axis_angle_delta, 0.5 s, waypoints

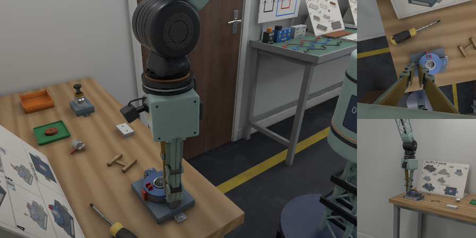R 820 -68 68, 0 0 -100, -32 -95 0, 14. Base. Camera 1042 317 487, -47 -74 -49, -84 54 -2

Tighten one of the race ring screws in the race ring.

position: 0.0 0.0 0.0; rotation: -0.09 -0.09 -0.99 0.1; gripper: 0.0
base: 0.0 0.0 0.0
